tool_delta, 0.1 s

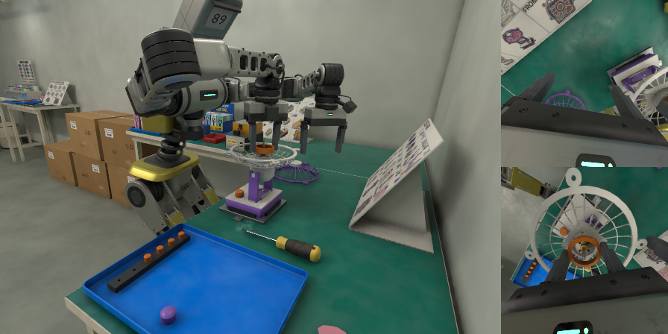R 43 180 701, 0 100 0, 93 0 37, 57. L 218 195 747, 0 100 0, -97 0 -25, 106. Base. Camera 375, 1 33 94, 100 -3 0

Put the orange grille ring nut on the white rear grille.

R500500500500500500490 L481477506500501502500 B500500500
